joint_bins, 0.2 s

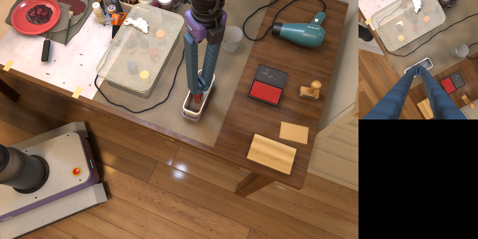R joints 12 56 82 0 42 69, 834 -170 116, 1 0 -100, 99 15 1, 0. Torso joints 272. Camera 629 -540 875, 12 35 -93, 93 -38 -2

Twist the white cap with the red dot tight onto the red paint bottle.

128 129 129 128 125 151 0 128
